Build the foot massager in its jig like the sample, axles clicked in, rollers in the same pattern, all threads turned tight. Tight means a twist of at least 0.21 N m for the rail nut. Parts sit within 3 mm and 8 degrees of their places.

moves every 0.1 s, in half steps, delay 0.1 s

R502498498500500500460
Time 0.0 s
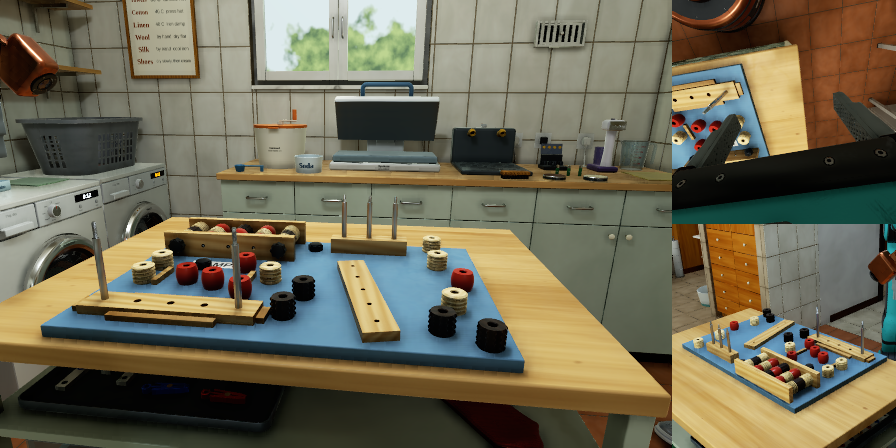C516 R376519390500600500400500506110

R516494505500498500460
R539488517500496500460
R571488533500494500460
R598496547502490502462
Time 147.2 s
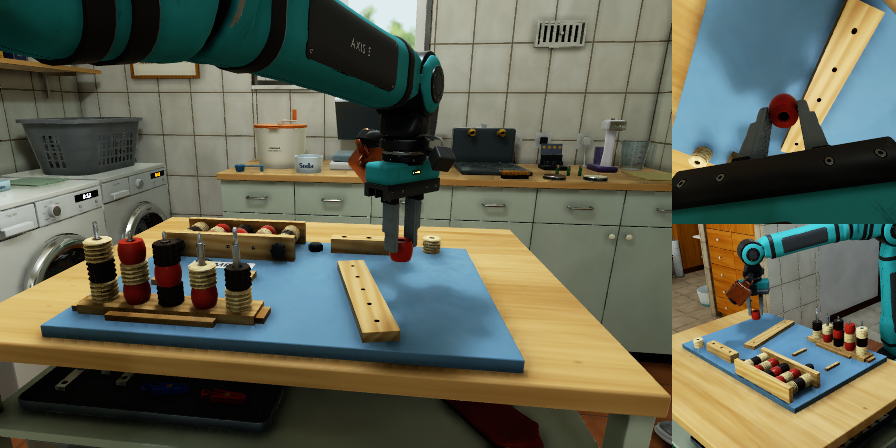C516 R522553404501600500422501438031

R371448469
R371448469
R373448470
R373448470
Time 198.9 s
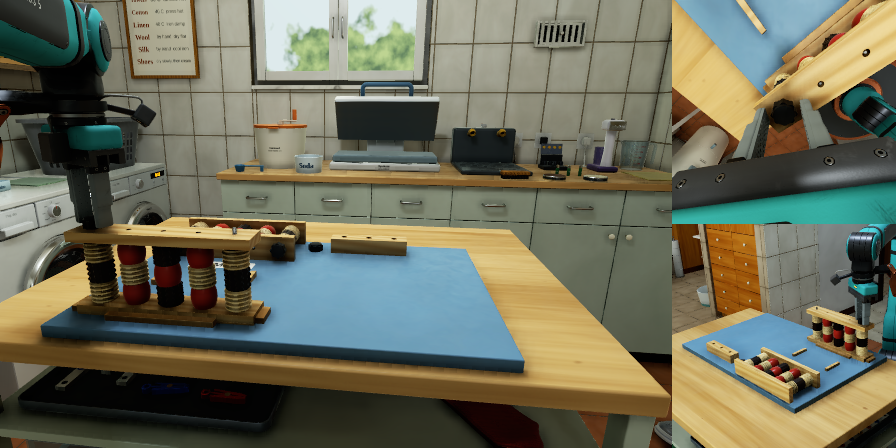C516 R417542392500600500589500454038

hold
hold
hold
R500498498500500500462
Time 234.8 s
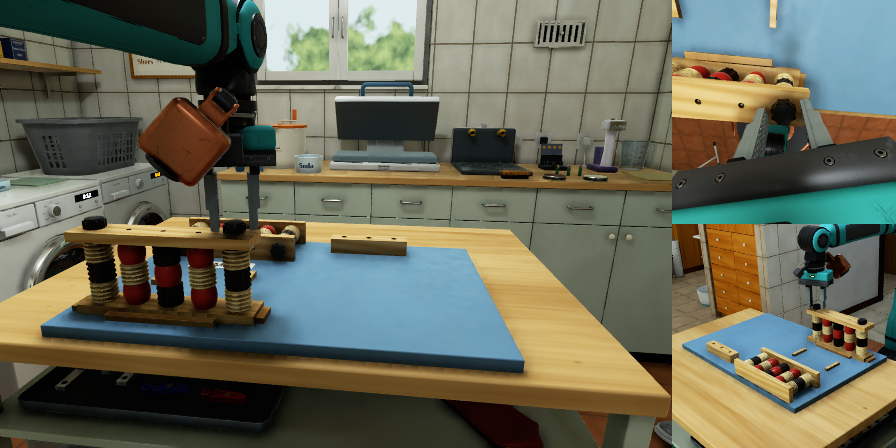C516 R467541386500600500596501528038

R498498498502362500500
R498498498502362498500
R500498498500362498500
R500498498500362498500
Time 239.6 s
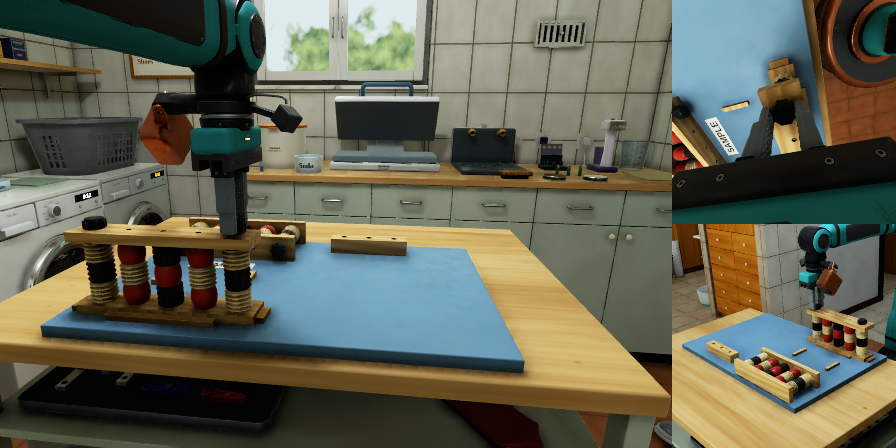C516 R467542386500600500474500404026

R500498498500638500500
R500498498500638500500
R500498498500638500500
R500498498500636500500
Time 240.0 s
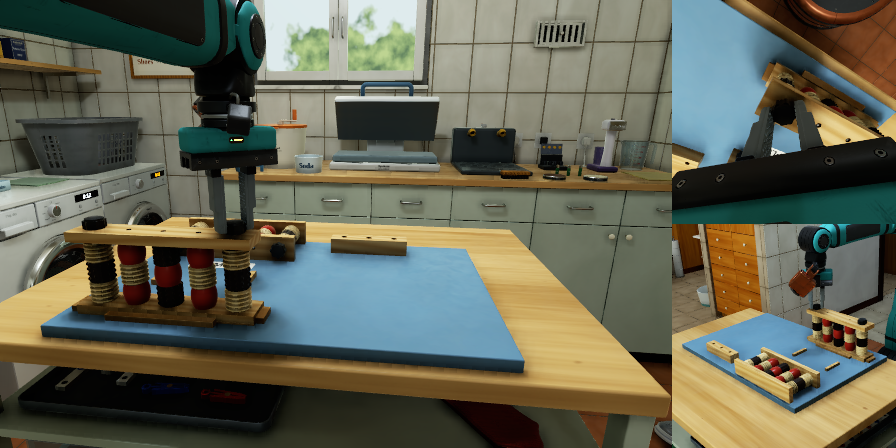C516 R467542386500600500409500459026

R500498498500636500500
R500498498500638500500
R500498498500638500500
R500498498500638500500
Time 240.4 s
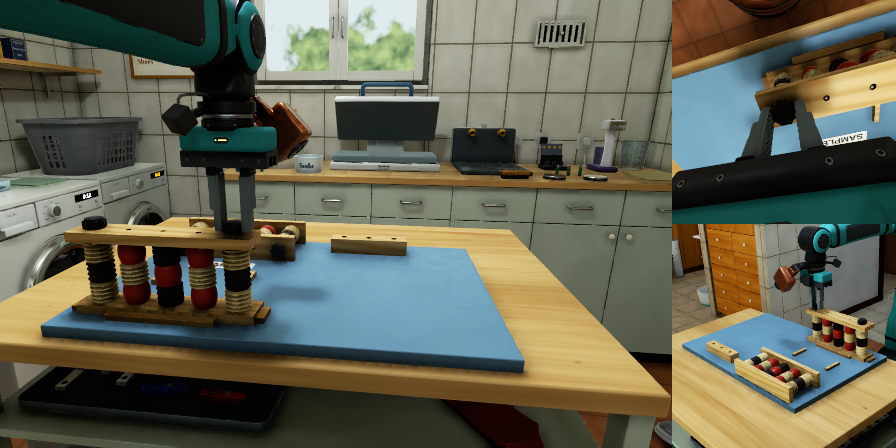C516 R467542386500600500404500526026

R500498498500638500500
R500498498500638500500
R500498498500638500500
R500498498500636500500
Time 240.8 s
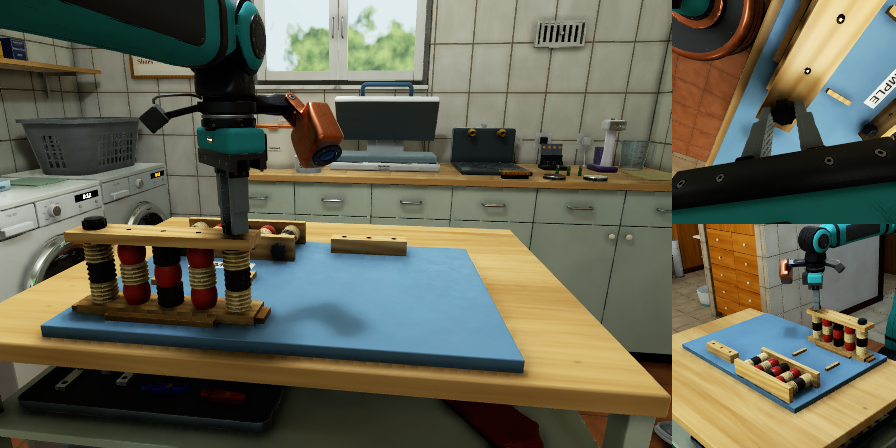C516 R467542386500600500450500587026

R500498498500636500500
R500496498500638500500
R500496498500638500500
R500496498500638500500
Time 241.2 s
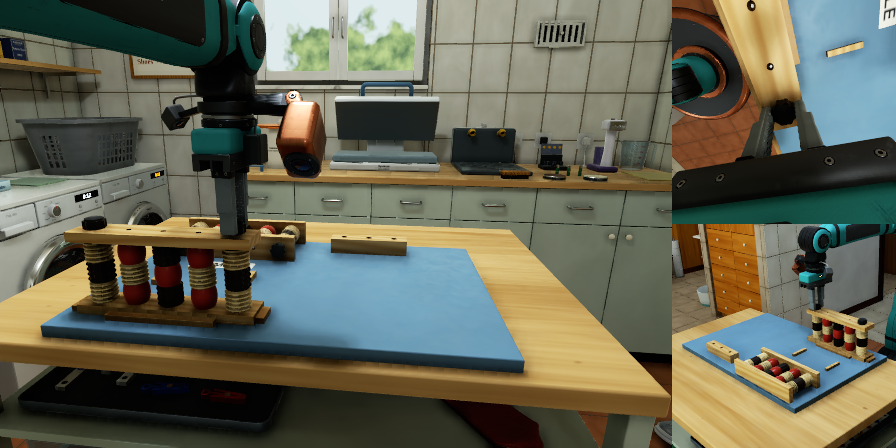C516 R467542386500600500526500597026

R500496498500638500500
R500496498500638500500
R500496498500638500500
R500496498500630500500
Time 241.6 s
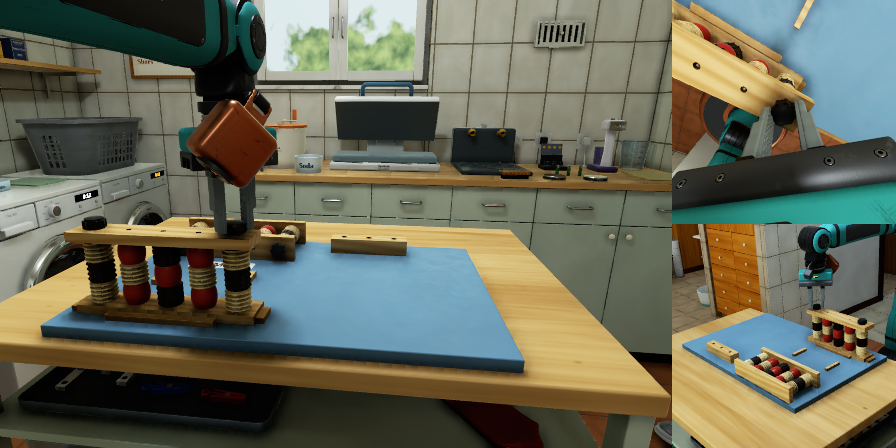C516 R467542386500600500587500550026

R500496498500594500500
hold
hold
hold
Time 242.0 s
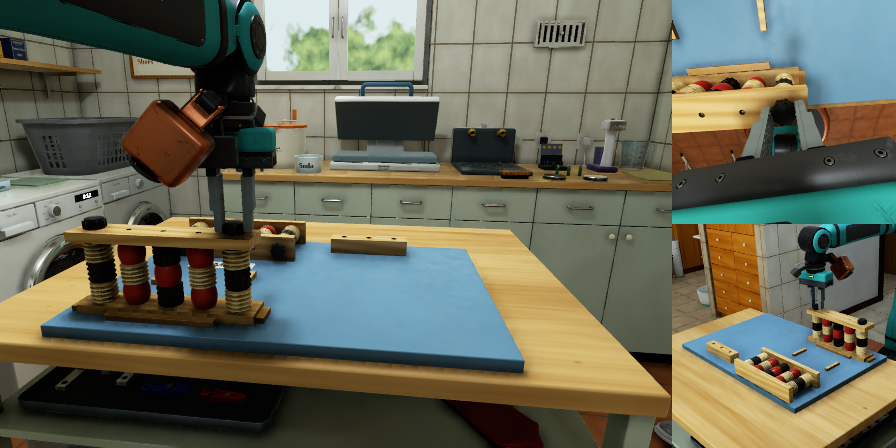C516 R467542386500600500600500501026

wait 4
R500494498
hold
hold
R500494498500500500512
hold
hold
hold
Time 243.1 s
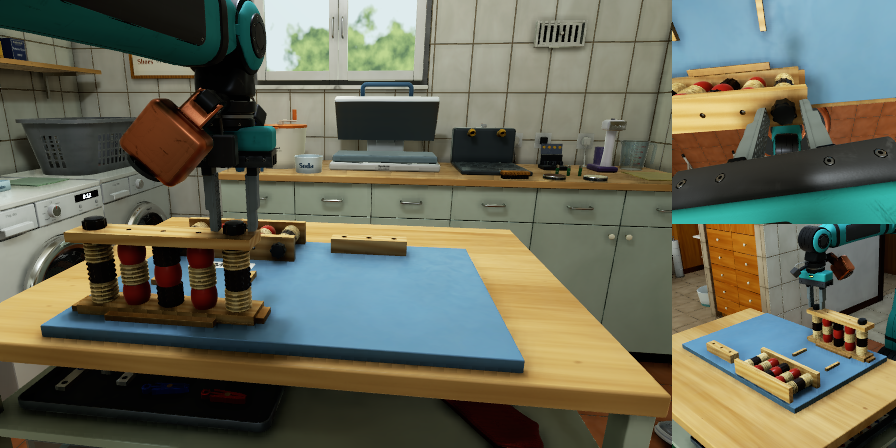C516 R467541386500600500600500501038

R500500498500478500500
R500500498500436500500
R500498498500396500500
R500498498500372500500
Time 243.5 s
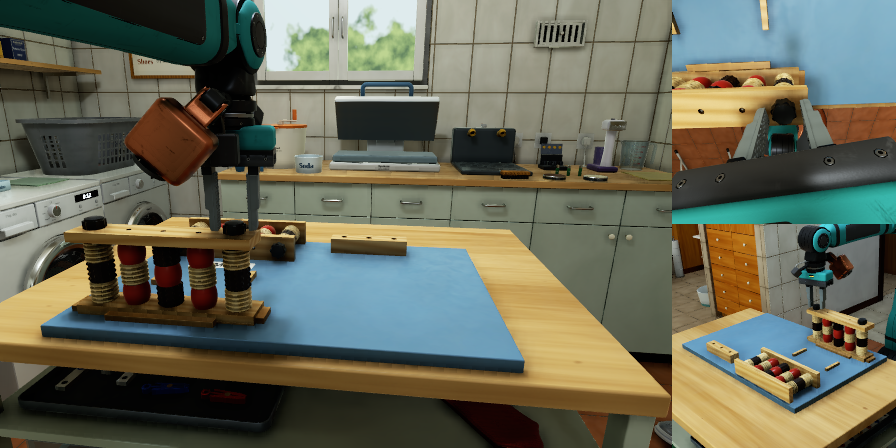C516 R467541386500600500598500520038

R500498498500364500500
R500498498502362500500
R498498498502362500500
R498498498502362498500
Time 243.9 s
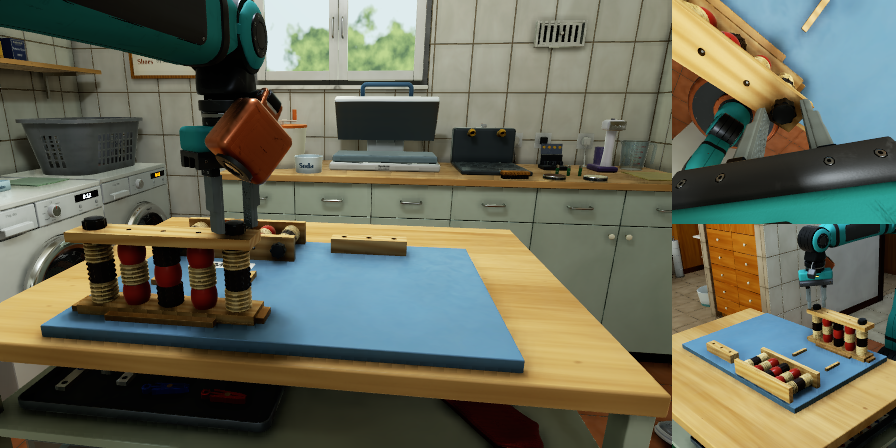C516 R467541386499600499565501576038

R498498498500362498500
R500498498500362498500
R500498498500362500500
R500498498500362500500
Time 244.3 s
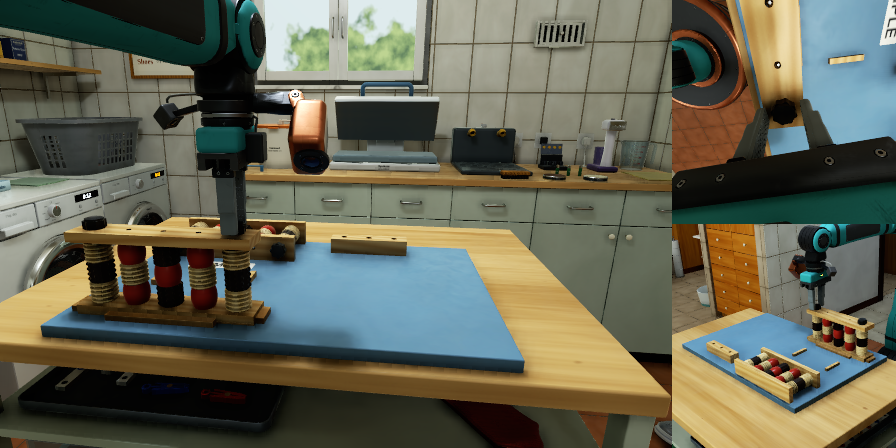C516 R467541386500600500492500600038

R500498498500362500500
R500498498502362500500
R500498498502364500500
R500498496502364500500
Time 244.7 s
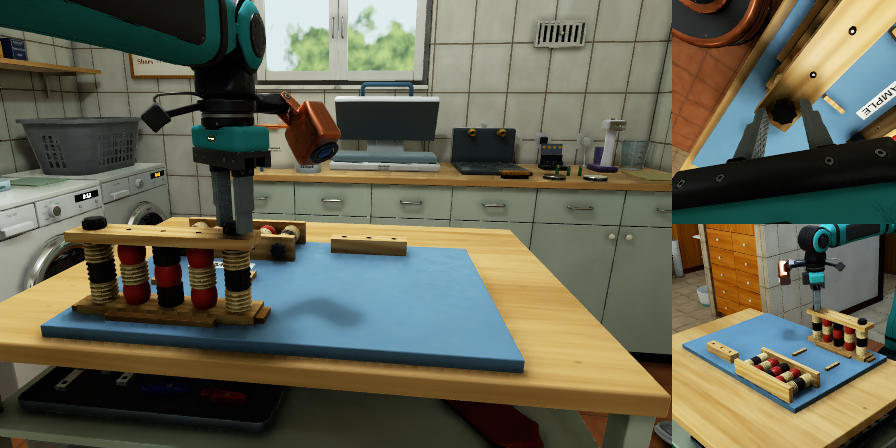C516 R467541386500600499418500557038

R500498498500364500500
R500498498500362500500
R500498498500362500500
R500498498500362500500
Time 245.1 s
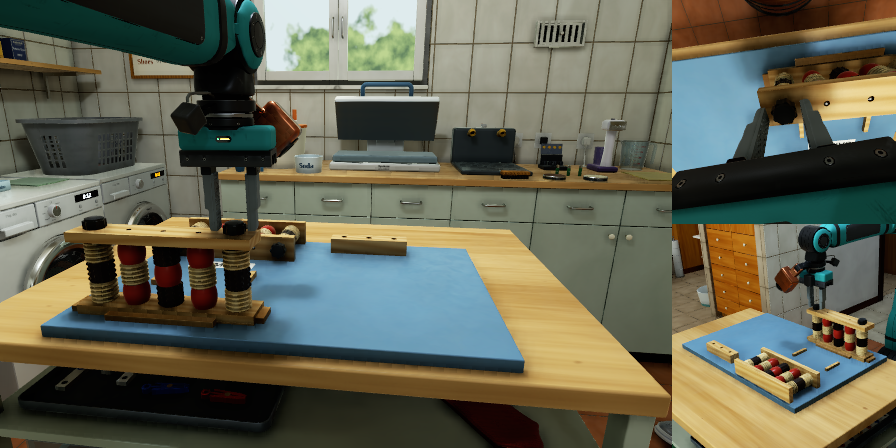C516 R467541386500600500400500492038

R500498498500362500500
R500498498500362500500
R500498498500362500500
R500498498500362500500
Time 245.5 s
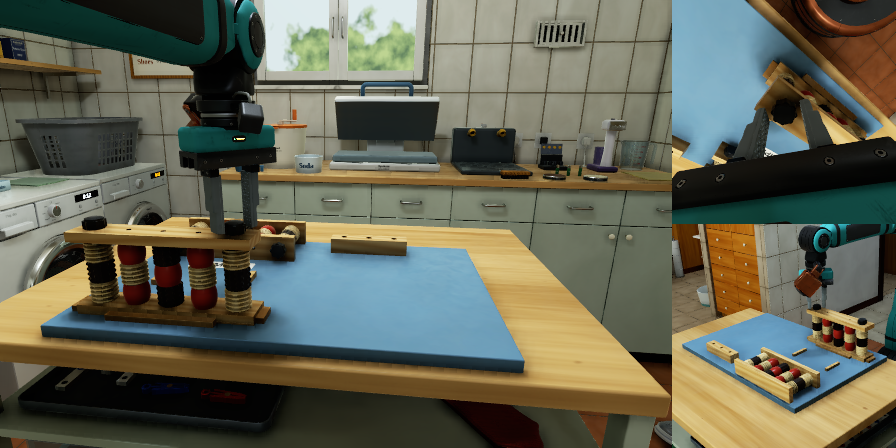C516 R467541386501600500435500424038

R500498498500364500500
R500498498498364500500
R500498498498364500500
R500498498498362500500
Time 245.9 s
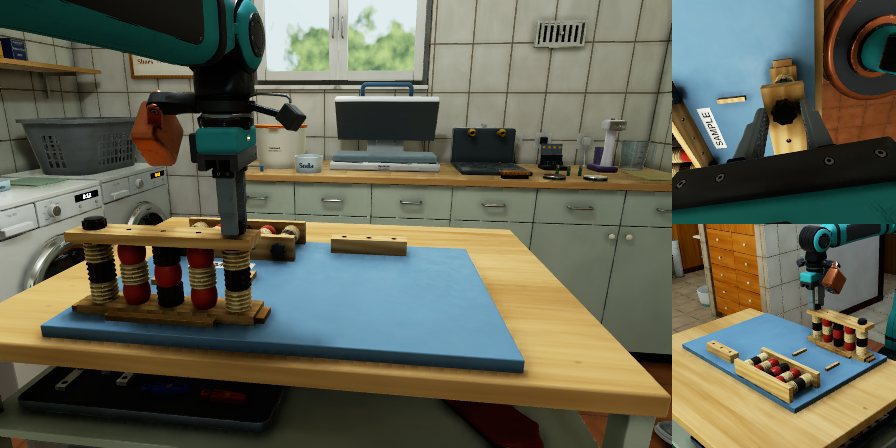C516 R467541386500600500508500400038

R498498498500386500500
R498498498500426500500
hold
R500498498
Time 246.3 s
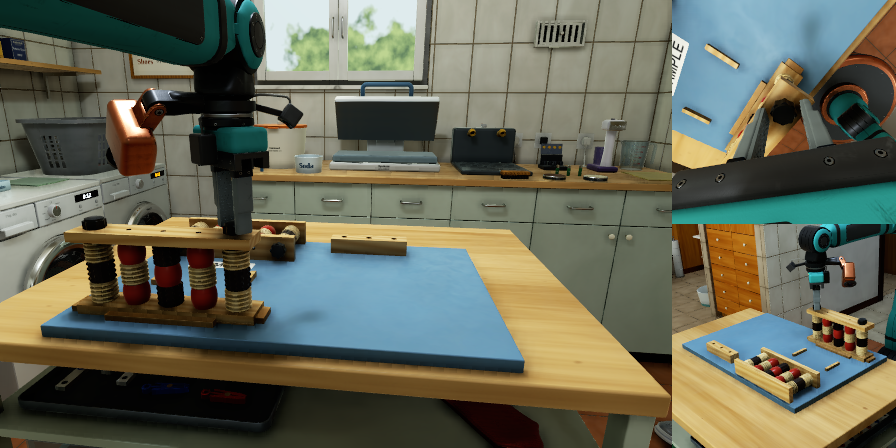C516 R467541386500600500568500427038

hold
hold
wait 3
R500500498
hold
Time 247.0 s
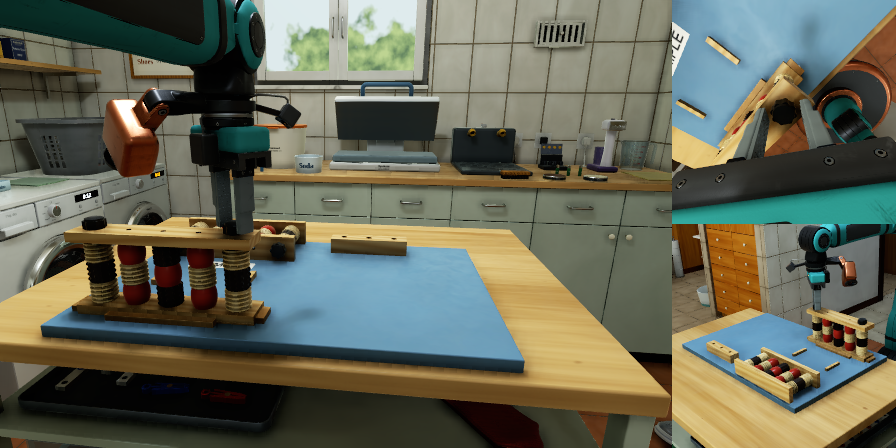C516 R467541386500600500571500430038

hold
hold
R498498498500500500462
hold
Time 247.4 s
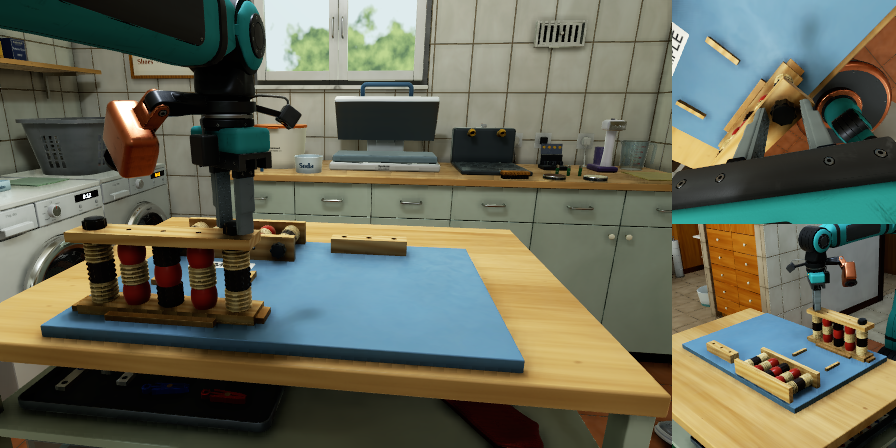C516 R467542386500600500571500430036

R500498498
hold
R500498498500508500500
R500498498500544500500
R500498498500586500500
